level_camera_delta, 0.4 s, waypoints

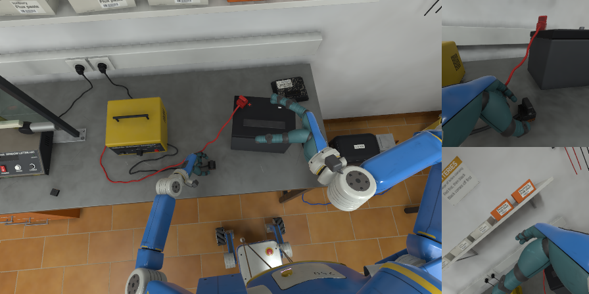R 107 543 249, -92 18 34, 37 13 92, 96, tips 15 -12 123, 21 106 124, 4 106 125. L -63 1083 279, 65 75 7, 11 0 -99, 33, tips 15 -14 124, 15 -79 125, 6 -44 74. Base. Camera 1116, 0 95 31, 100 0 0

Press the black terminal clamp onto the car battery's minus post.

R500500500500500500500t500500500i500500500 L519510502500501500501t500500500i501500501m500500500 B500500500
